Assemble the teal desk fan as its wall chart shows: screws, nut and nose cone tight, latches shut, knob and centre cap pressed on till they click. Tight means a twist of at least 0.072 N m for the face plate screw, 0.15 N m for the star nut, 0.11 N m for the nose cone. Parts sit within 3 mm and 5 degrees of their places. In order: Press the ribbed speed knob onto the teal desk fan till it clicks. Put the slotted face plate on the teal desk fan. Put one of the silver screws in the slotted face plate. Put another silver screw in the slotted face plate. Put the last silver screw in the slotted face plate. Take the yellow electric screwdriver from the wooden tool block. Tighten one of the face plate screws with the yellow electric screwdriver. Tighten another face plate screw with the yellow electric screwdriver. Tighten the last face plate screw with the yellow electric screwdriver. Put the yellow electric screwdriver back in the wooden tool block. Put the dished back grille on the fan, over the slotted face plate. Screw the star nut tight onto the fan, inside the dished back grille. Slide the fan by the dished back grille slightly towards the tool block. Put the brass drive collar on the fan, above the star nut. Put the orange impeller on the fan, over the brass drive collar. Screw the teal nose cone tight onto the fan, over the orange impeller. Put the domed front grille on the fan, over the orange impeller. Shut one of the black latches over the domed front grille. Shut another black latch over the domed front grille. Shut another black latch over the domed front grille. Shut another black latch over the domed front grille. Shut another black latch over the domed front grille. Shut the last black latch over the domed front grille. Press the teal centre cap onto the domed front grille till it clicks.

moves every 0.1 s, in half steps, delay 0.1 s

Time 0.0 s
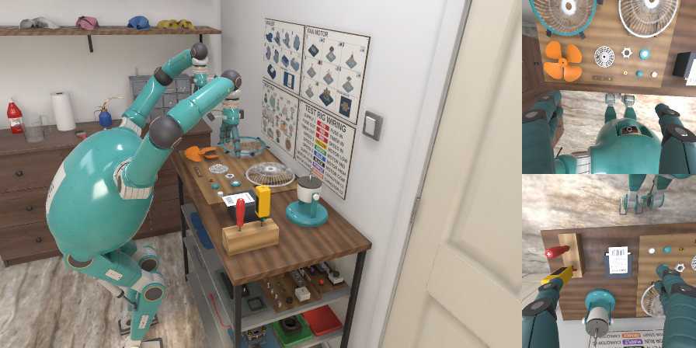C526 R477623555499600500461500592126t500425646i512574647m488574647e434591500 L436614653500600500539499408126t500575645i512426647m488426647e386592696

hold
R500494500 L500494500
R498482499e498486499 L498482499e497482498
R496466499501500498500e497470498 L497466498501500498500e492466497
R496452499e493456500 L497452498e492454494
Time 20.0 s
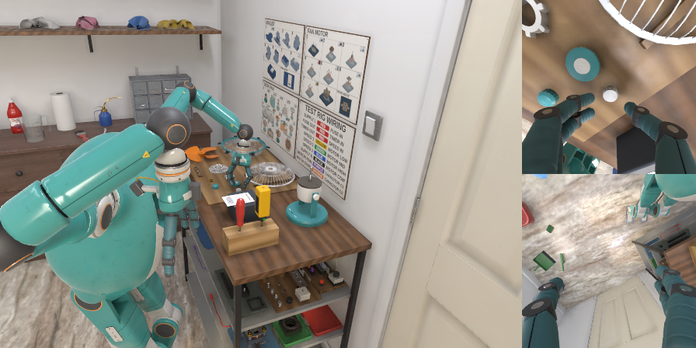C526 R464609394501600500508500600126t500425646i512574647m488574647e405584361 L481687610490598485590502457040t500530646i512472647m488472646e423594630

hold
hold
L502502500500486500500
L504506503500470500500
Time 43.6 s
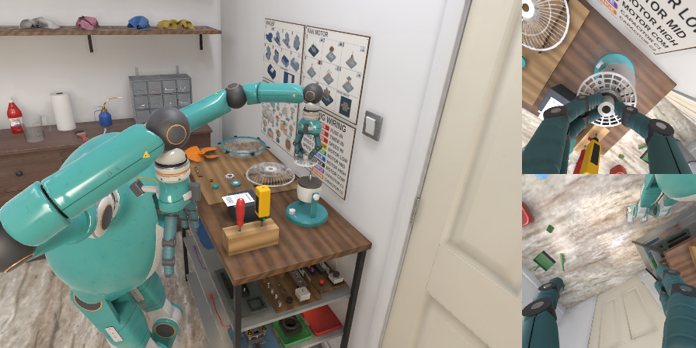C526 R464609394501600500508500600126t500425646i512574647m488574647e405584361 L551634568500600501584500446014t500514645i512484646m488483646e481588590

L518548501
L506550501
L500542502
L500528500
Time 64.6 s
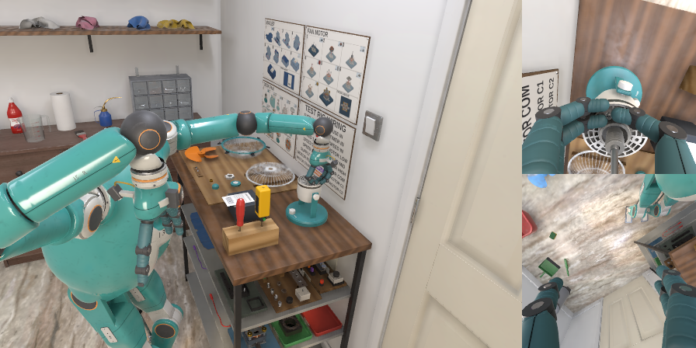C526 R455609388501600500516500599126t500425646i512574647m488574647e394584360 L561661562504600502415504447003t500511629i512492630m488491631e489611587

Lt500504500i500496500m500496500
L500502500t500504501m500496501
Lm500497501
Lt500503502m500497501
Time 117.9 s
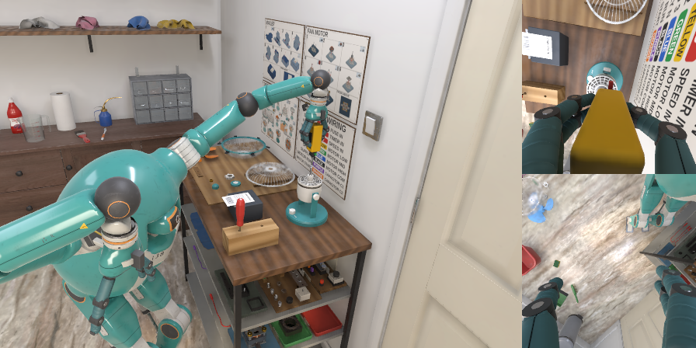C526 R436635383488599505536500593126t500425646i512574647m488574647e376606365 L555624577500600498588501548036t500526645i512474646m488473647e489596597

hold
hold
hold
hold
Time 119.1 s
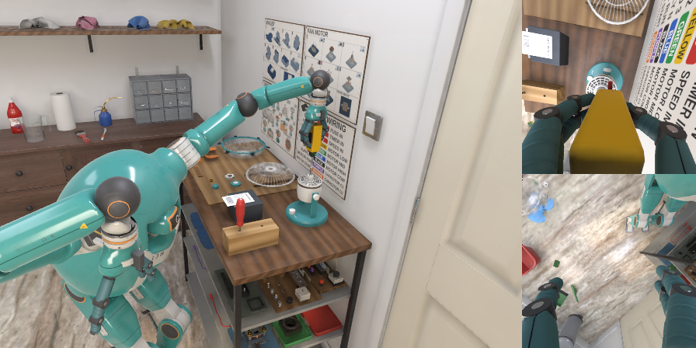C526 R436635384488599505536500593126t500425646i512574647m488574647e376606365 L554624578500600498587501549036t500526645i512474646m488473646e489596597

hold
L502504500500496502500
L502496500500486502500
L500480498498490500500
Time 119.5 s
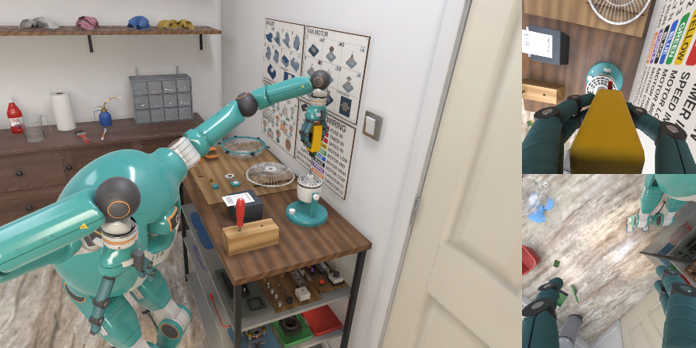C526 R436635384488599505536500593126t500425646i512574647m488574647e376606365 L555624578499600499585501553036t500526645i512474646m488473646e490596597

L494462497
L467460490500506500500e485482506
L445478480502512500500e465486528
L451492463500514500500e475492523
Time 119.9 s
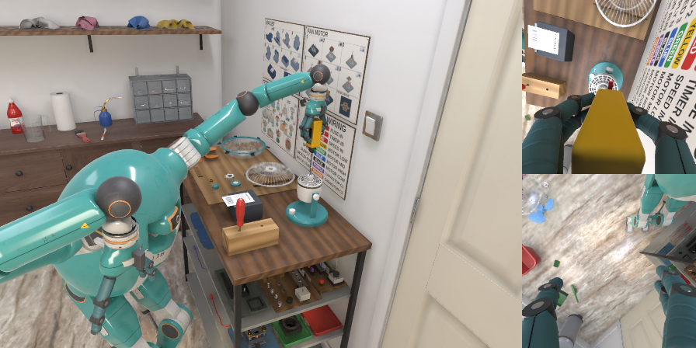C526 R437635383488599505536500593126t500425646i512574647m488574647e376606365 L550618576499600498584502554036t500526645i512474646m488473647e486593599

L474500451498512500500e492494503
L493508457
L497512470500504502500
L496508486
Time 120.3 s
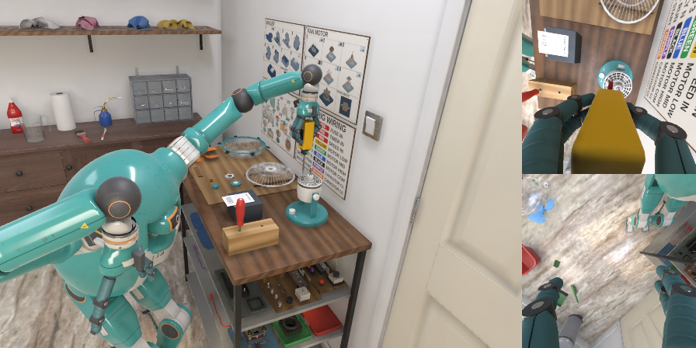C526 R437635383488599505536500593126t500425646i512574647m488574647e376606365 L545619568499600498588501548036t500526645i512474646m488473647e485592599

hold
hold
hold
L502504500500498500500
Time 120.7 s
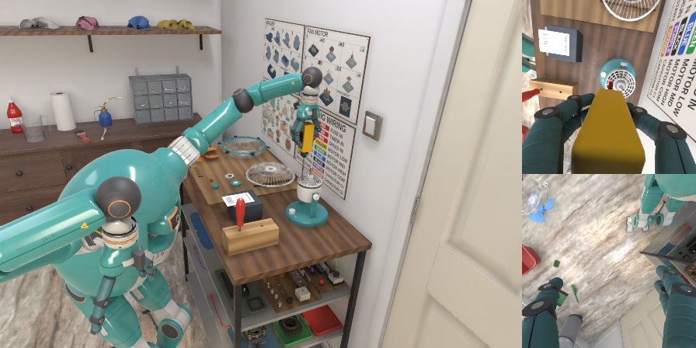C526 R437635384488599505536500593126t500425646i512574647m488574647e376606365 L545620567499600498588502547036t500526645i512474646m488473647e485593599

L500508502
L500504502500498500500
L500500500
hold
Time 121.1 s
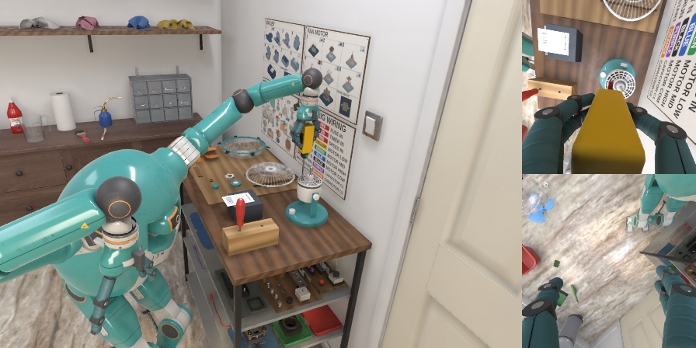C526 R437635384488599505536500593126t500425646i512574647m488574647e376606365 L545621567499600498588502548036t500526645i512474646m488473647e485593599

hold
L498500500
L498502500500500498500
L498504500
L498506500
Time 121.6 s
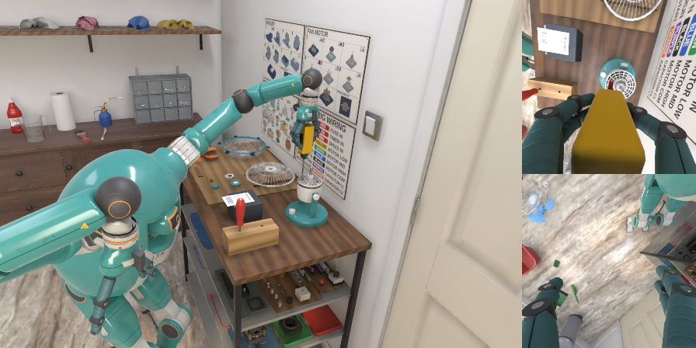C526 R437635384488599505536500593126t500425646i512574647m488574647e376606365 L545621567500600498588501548036t500526645i512474646m488473647e485594600

L500506500
L500506500
hold
hold
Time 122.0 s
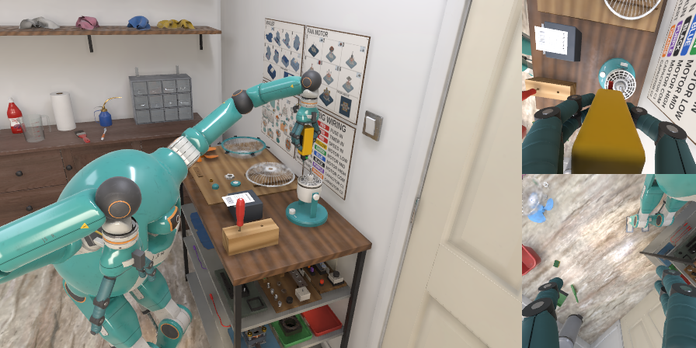C526 R437635384488599505536500593126t500425646i512574647m488574647e376606365 L545623567500600498588501548036t500526645i512474646m488473647e485594601

hold
L500504500
L500508500
L500510500
L502512502
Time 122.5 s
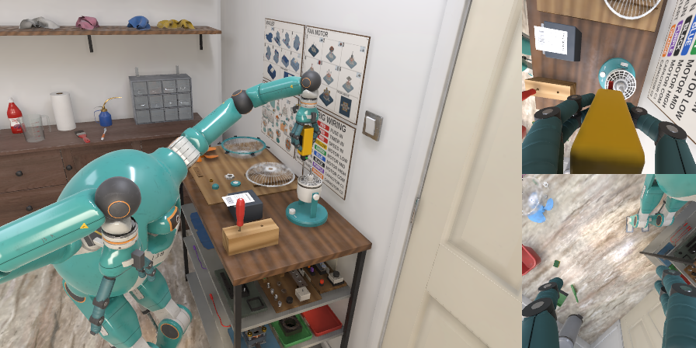C526 R436635383488599505536500593126t500425646i512574647m488574647e376606365 L544623567500600498588501548036t500526645i512474646m488473647e485594601

L502512502
hold
hold
hold
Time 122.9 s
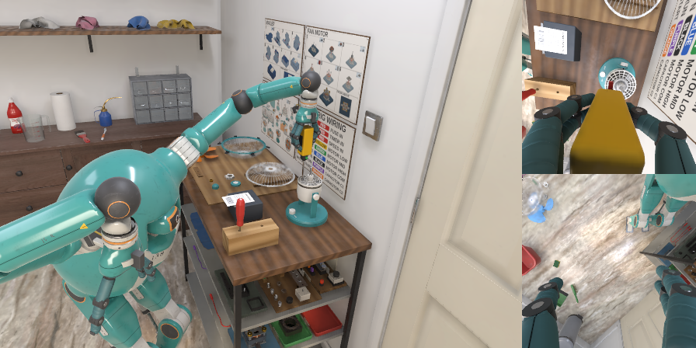C526 R436635383488599505536500593126t500425646i512574647m488574647e376606365 L545623567500600498588501548036t500526645i512474646m488473647e485594601

hold
L502512502
hold
hold
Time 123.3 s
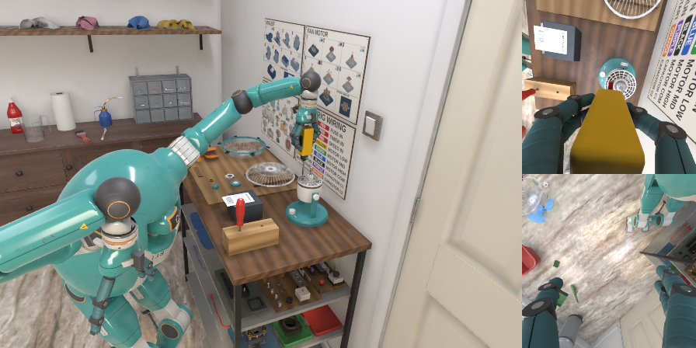C526 R436635383488599505536500593126t500425646i512574647m488574647e376606365 L545623567500600498588501548036t500526645i512474646m488473647e485594601

hold
L500512502
hold
hold
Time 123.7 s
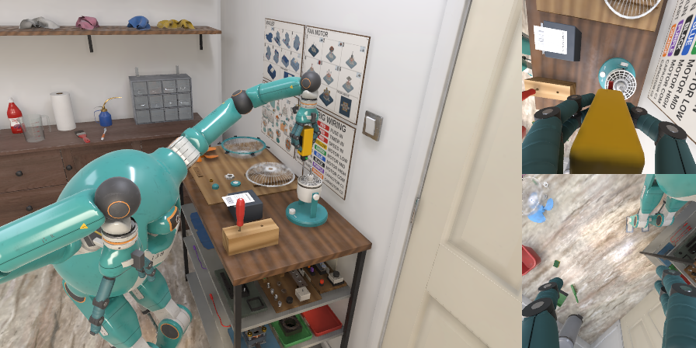C526 R436635383488599505536500593126t500425646i512574647m488574647e376606365 L544623567500600498588501548036t500526645i512474646m488473647e485594601

hold
hold
hold
hold
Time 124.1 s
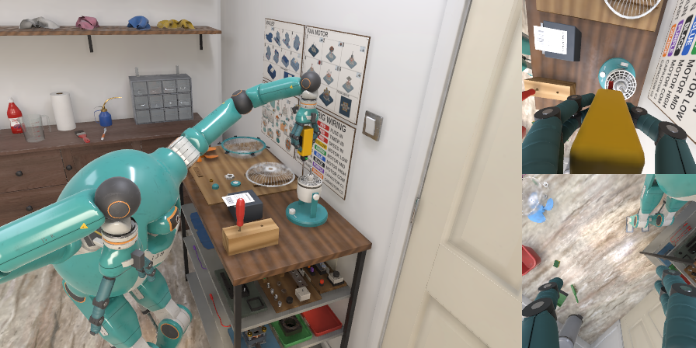C526 R436635383488599505536500593126t500425646i512574647m488574647e376606365 L544623567500600498588501548036t500526645i512474646m488473647e485595601

L502512502
hold
hold
hold
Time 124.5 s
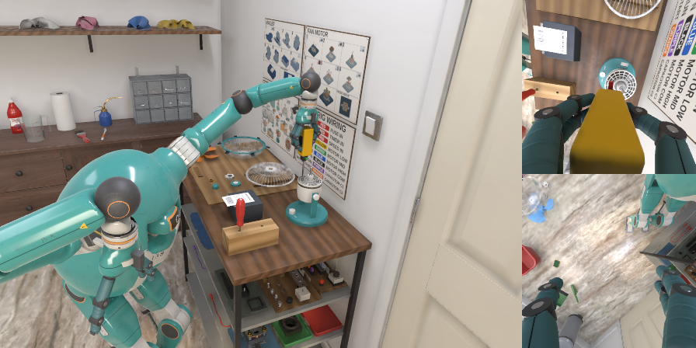C526 R436635383488599505536500593126t500425646i512574647m488574647e376606365 L544624567500600498588501548036t500526645i512474646m488473647e485595601

hold
hold
hold
hold
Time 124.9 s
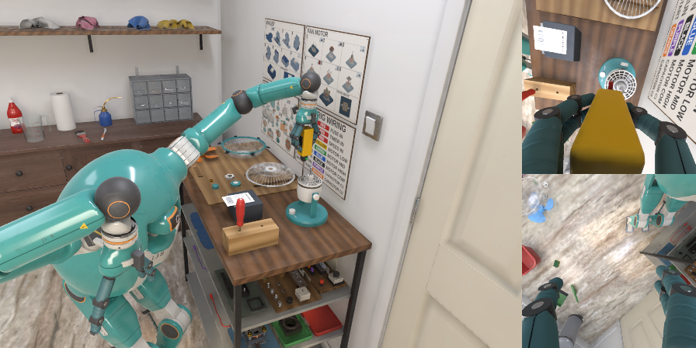C526 R436635383488599505536500593126t500425646i512574647m488574647e376606365 L545624567500600498588501548036t500526645i512474646m488473647e485595601

hold
hold
hold
hold
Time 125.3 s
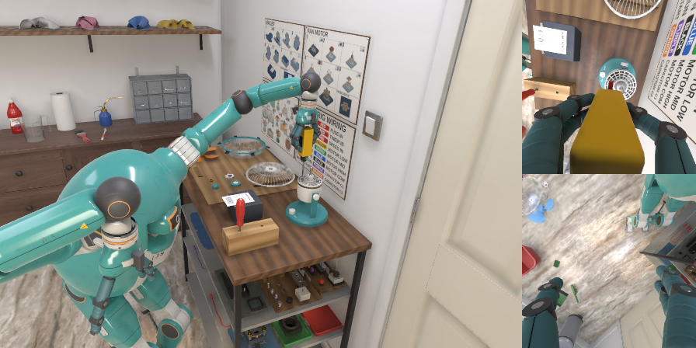C526 R436635384488599505536500593126t500425646i512574647m488574647e376606365 L545624567500600498588501548036t500526645i512474646m488473647e485595601

hold
hold
hold
L502510500
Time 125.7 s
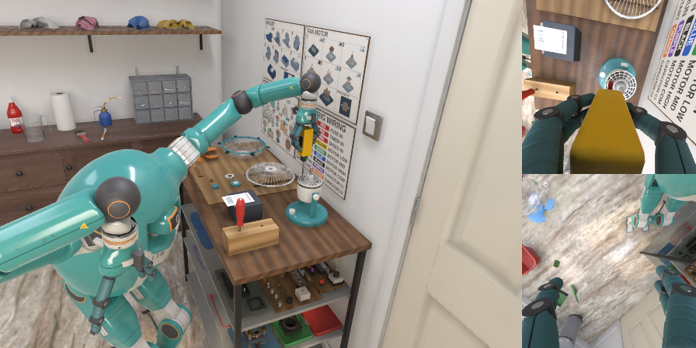C526 R436635384488599505536500593126t500425646i512574647m488574647e376606365 L545624567500600498587501549036t500526645i512474646m488473646e485595601

hold
hold
hold
hold
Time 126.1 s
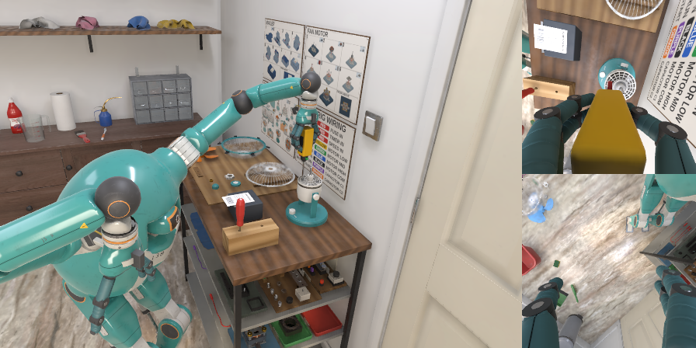C526 R436635384488599505536500593126t500425646i512574647m488574647e376606365 L545624567500600498587501550036t500526645i512474646m488474646e485595601

hold
L500510500
hold
L500510502
L500510502500506502500
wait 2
L500504500500494500500
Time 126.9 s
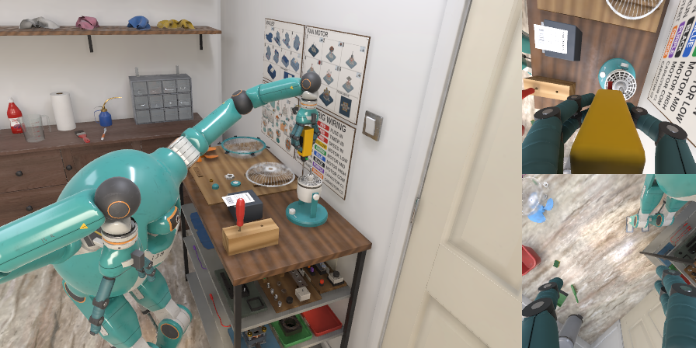C526 R436635383488599505536500593126t500425646i512574647m488574647e376606365 L545624567500600498587501550036t500526645i512474646m488474646e485595601

L500496500500486500500
L500472500500490500500
L495452495
L472470469500502500500
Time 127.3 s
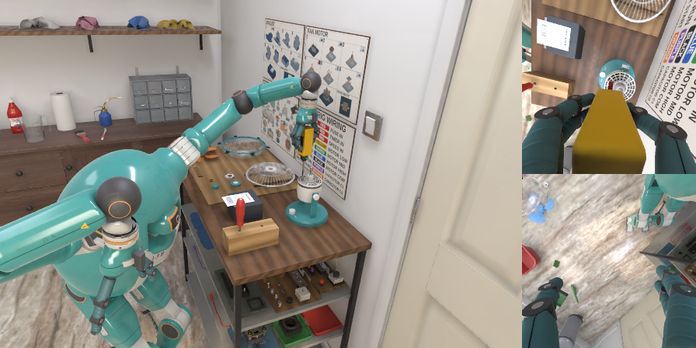C526 R437635384488599505536500593126t500425646i512574647m488574647e376606365 L545620567500600498583501556036t500527645i512474646m488473647e485593600

L451508441500504500500
L439532431500506500500
L437540429500506500500
L435542429500504500500
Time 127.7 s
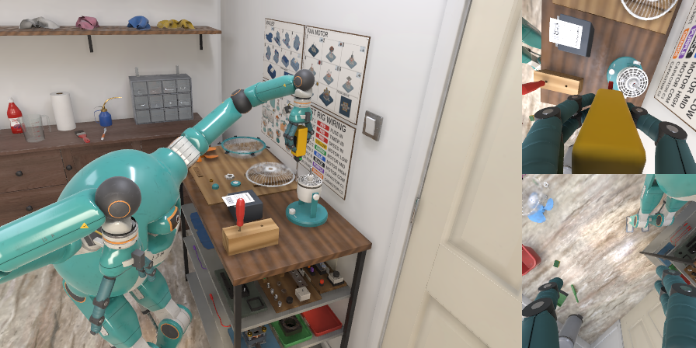C526 R437635384488599505536500593126t500425646i512574647m488574647e376606365 L534623555500600499585501553036t500527645i512474646m488473647e483595602

L435542427500504500500e504508502
L437542429500504500500e508506497
L437542429500504500500
L439540431500504502500
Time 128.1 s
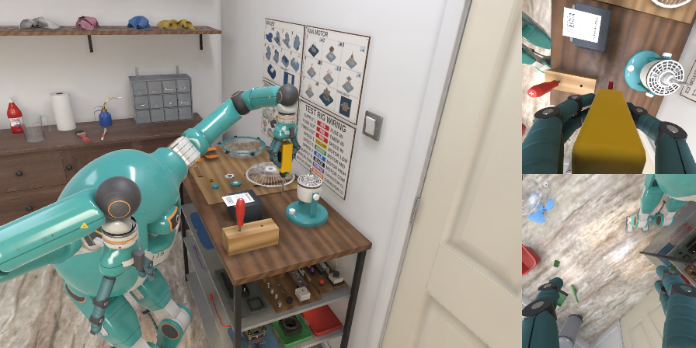C526 R437635384488599505536500593126t500425646i512574647m488574647e376606365 L521632540501600500586499551036t500527645i512474646m488473647e485595602

L444536434500504502500
L451534443498504500500
L460532454498504500500
L472530469
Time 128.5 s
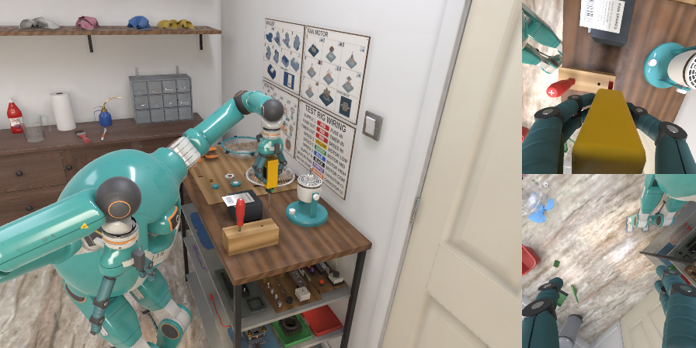C526 R437635383488599505536500593126t500425646i512574647m488574647e376606365 L509640527501600500588499548036t500527645i512474646m488473647e488594597

L482526480
L491516491
hold
hold
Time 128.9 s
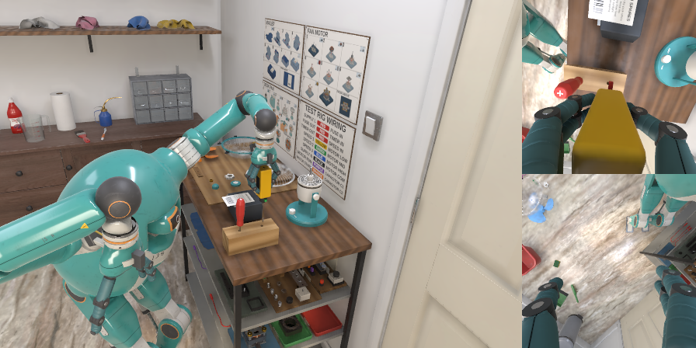C526 R437635384488599505536500593126t500425646i512574647m488574647e376606365 L506645524501600500588499548036t500527645i512474646m488473647e489594596

hold
L500506500498500502500
L498514502496502502500
L498516502
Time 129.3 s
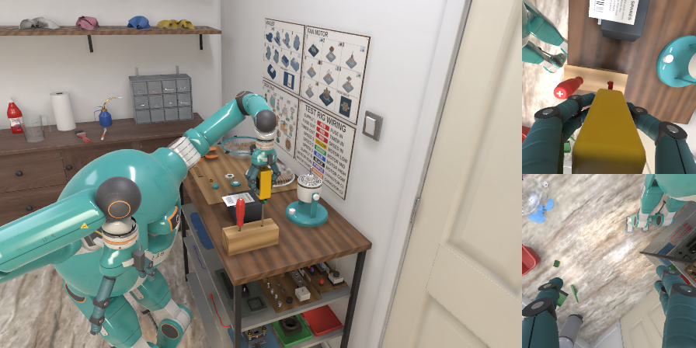C526 R437635384488599505536500593126t500425646i512574647m488574647e376606365 L506647524499600499588501547036t500527645i512474646m488473647e489595597

L500512502
L500506500
hold
hold
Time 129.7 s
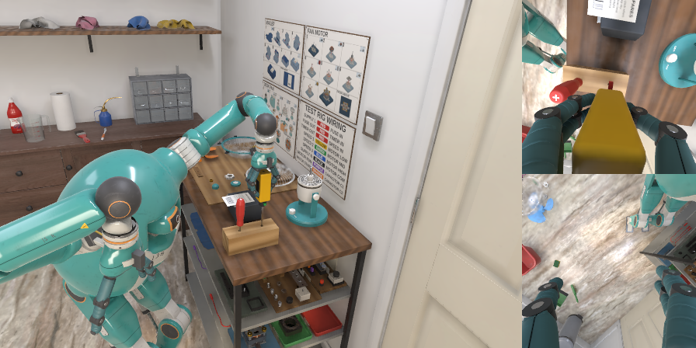C526 R437635384488599505536500593126t500425646i512574647m488574647e376606365 L506649524499600498588501547036t500527645i512474646m488473647e489595597

L500522500e500500500
L500546500e502506502
L498556500e504510502
L500552500
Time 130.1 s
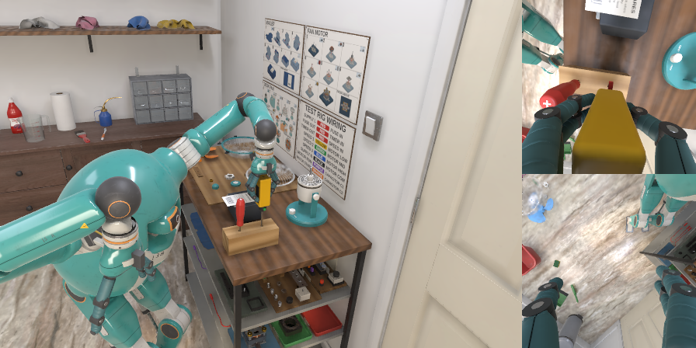C526 R437635384488599505536500593126t500425646i512574647m488574647e376606365 L506657524499600498588501547036t500527645i512474646m488473647e489596598

L500540500
L498528500
L498514500
hold
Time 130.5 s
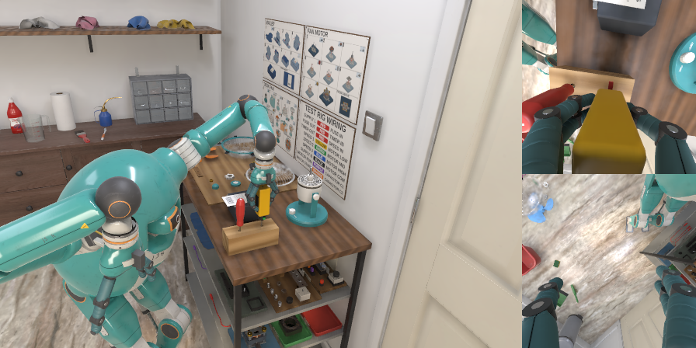C526 R437635384488599505536500593126t500425646i512574647m488574647e376606365 L506664524499600498588501547036t500527645i512475646m488473647e490598598

L500498500
hold
L500500500t500479493i500518494m500519494
Lt500493499i500506499m500507499
Lt500501500i500499500m500499500
Lt500502500i500498500m500498500
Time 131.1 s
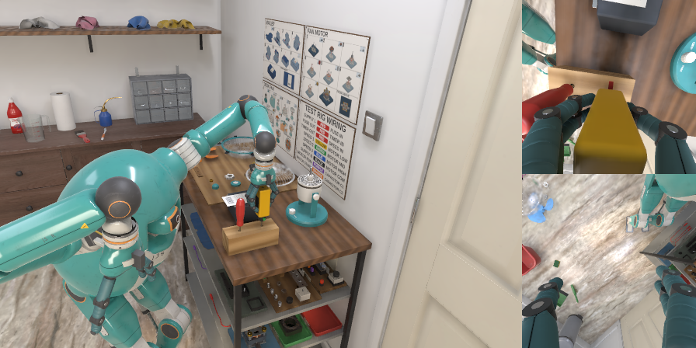C526 R437635384488599505536500593126t500425646i512574647m488574647e376606365 L506664524499600498588501547039t500529645i512473647m488472647e490598598

Lt500502500i500497500m500497500
Lt500503500i500496500m500496500
Lt500510500i500490500m500491500
Lt500509500
Lt500506500
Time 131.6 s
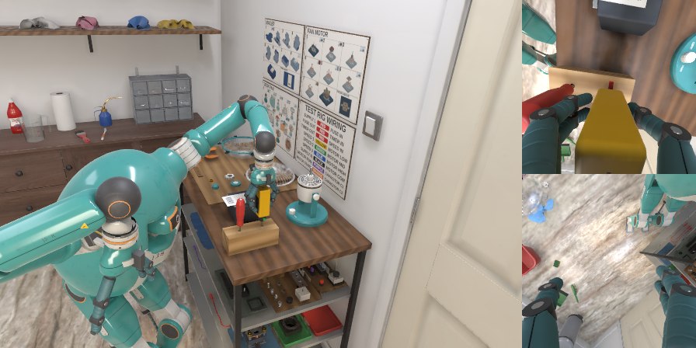C526 R437635384488599505536500593126t500425646i512574647m488574647e376606365 L506664524499600498588501547055t500537646i512465647m488464647e490598598

hold
L500496500
L500480500
L500460500
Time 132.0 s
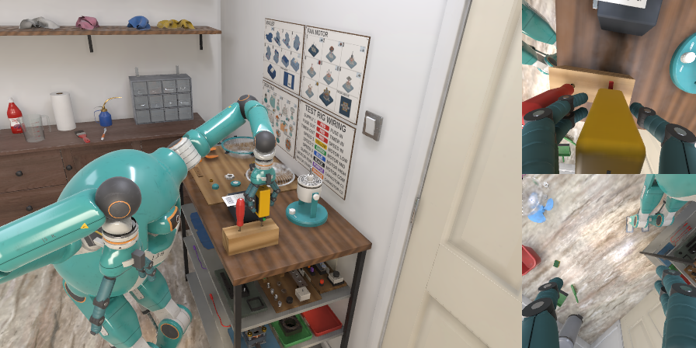C526 R437635384488599505536500593126t500425646i512574647m488574647e376606365 L506662524499600498588501547059t500539645i512463646m488462647e490598598

L500438500
L500420500
L502408498
L502404498
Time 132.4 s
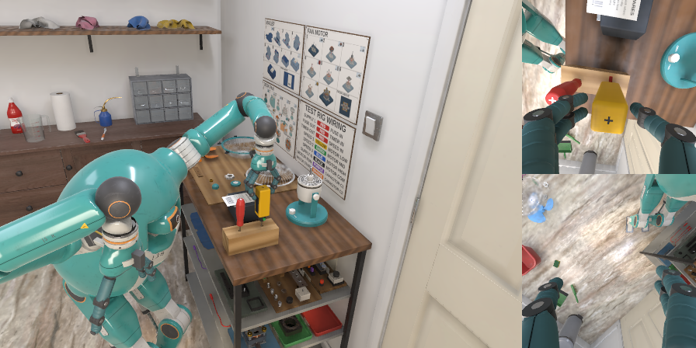C526 R437635384488599505536500593126t500425646i512574647m488574647e376606365 L506646524500600498588501547059t500539645i512463646m488462647e488595597

L500410500
L498422500
L500454500
L500484500
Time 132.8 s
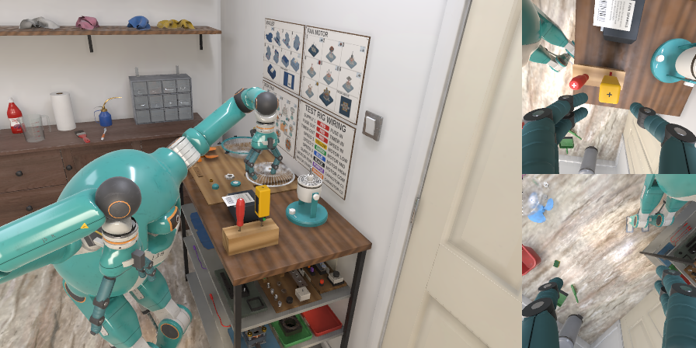C526 R436635384488599505536500593126t500425646i512574647m488574647e376606365 L505630524500600498588501547059t500539645i512463646m488462647e488591595

hold
hold
B499501502
B497504505
B494509511
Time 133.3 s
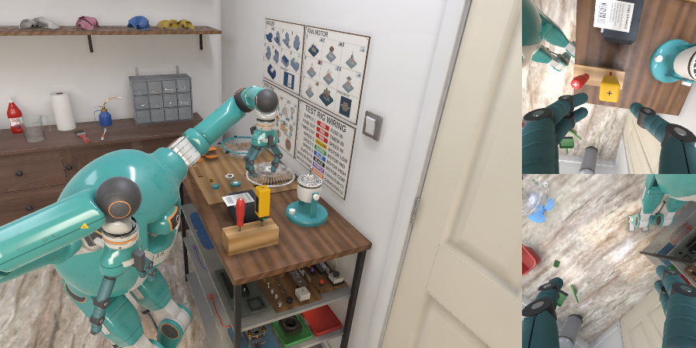C526 R437635384488599505536500593126t500425646i512574647m488574647e377606366 L505630524499600498588501547059t500539645i512463646m488462647e487591596

B490515517
B487519523
B483523528
B481527532
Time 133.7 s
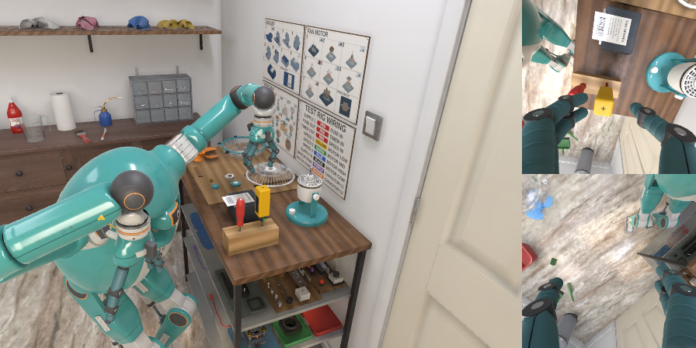C526 R441635394488599504531500595126t500425646i512574647m488574647e383606374 L502630538500600498585501552059t500539645i512463646m488462647e478591611

B478530536
B476532539
B475534541
R498500500 B474536543
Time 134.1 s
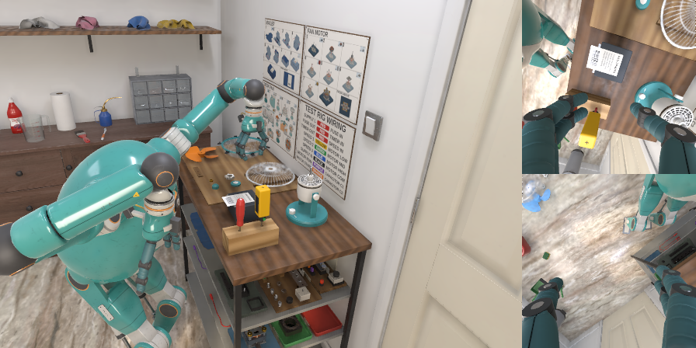C526 R448635416487599503520500598126t500425646i512574647m488574647e393606390 L493630566500600498579501561059t500539645i512463646m488462647e461591636

B473537544
B474536544
B474535543
B475534541
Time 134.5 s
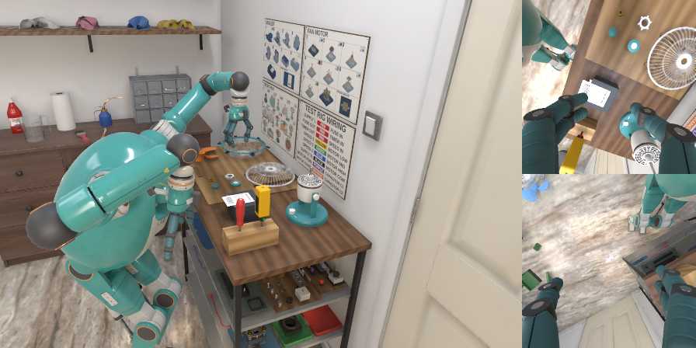C526 R453635442487599501507500600126t500425646i512574647m488574647e402606409 L478630597500600498570501571059t500539645i512463646m488462647e437591662

B477532539
B479530536
B481527532
B483523528
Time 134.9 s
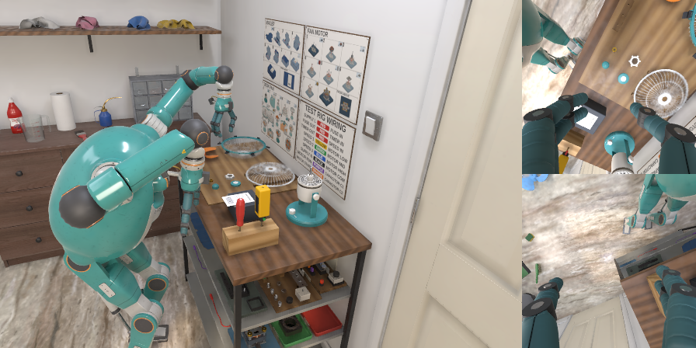C526 R455635465487599500495500600126t500425646i512574647m488574647e408606426 L461630622500600498562501579059t500539645i512463646m488462647e414591681

B486519523
B490514517
B494509511
B497505506
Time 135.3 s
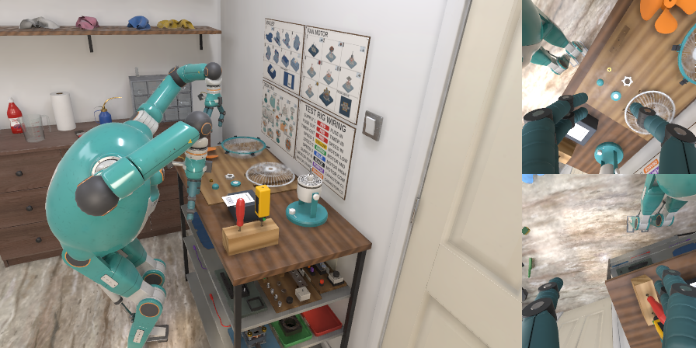C526 R454635478487599499489500599126t500425646i512574647m488574647e410606434 L451630634501600498557501582059t500539645i512463646m488462647e402591690

L503500497 B499503503
B500504504
B500509508
B500514513
